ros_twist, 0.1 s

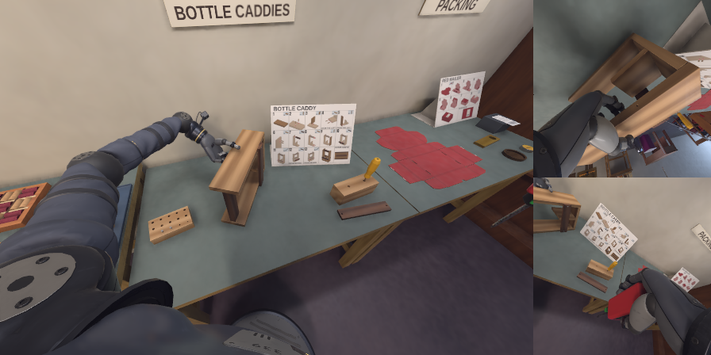R 470 -358 444, 0 0 -100, 88 48 0, 32, tips -5 22 121, 23 65 124, 6 72 125, -12 76 122, -27 68 109. L 594 315 215, 6 -100 -1, 0 -1 100, 40, tips 15 -20 124, 24 -75 126, 7 -74 125, -10 -40 66, -21 -39 59. Base. Head 20 47. Camera 125 28 654, 64 23 -73, 34 -94 0

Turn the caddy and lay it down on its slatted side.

right_twist: {linear: {x: 0.000, y: 0.000, z: 0.000}, angular: {x: 0.00, y: 0.00, z: 0.00}}
right_gripper: {position: 0.017}
right_thumb: {thumb_x: 0.000, thumb_y: 0.000, thumb_z: 0.000}
right_index: {index_x: 0.000, index_y: 0.000, index_z: 0.000}
right_middle: {middle_x: 0.000, middle_y: 0.000, middle_z: 0.000}
right_ring: {ring_x: 0.000, ring_y: 0.000, ring_z: 0.000}
right_little: {little_x: 0.000, little_y: 0.000, little_z: 0.000}
left_twist: {linear: {x: 0.000, y: 0.000, z: 0.000}, angular: {x: 0.00, y: 0.00, z: 0.00}}
left_gripper: {position: 0.040}
left_thumb: {thumb_x: 0.000, thumb_y: 0.000, thumb_z: 0.000}
left_index: {index_x: 0.000, index_y: 0.000, index_z: 0.000}
left_middle: {middle_x: 0.000, middle_y: 0.000, middle_z: 0.000}
left_ring: {ring_x: 0.000, ring_y: 0.000, ring_z: 0.000}
left_little: {little_x: 0.000, little_y: 0.000, little_z: 0.000}
cmd_vel: {linear: {x: 0.000, y: 0.000}, angular: {z: 0.00}}
head: {pan: 0.00, tilt: 0.00}
